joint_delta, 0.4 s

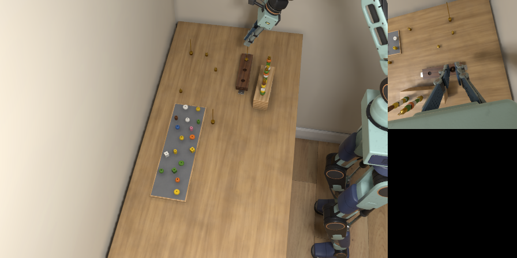R joints 48 40 7 93 26 32 -67, 545 -354 143, 43 2 -90, 7 -100 0, 18. Torso joints 438. Base. Camera 483 1000 1468, 13 -55 -83, -98 -18 -3

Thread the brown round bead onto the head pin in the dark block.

R502507503502502491495498
